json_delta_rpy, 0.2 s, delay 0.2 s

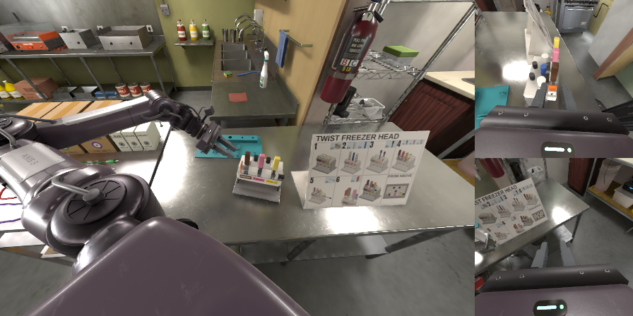R 431 -445 406, 74 20 -64, 25 -97 0, 24. L 408 335 233, 37 -73 -57, -89 -46 1, 28. Base. Head 41 47. Camera 113 53 640, 51 45 -73, 65 -76 0

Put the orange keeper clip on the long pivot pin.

{"left": {"position": {"x": -1.5, "y": 2.7, "z": 4.3}, "grip": 0.62}}
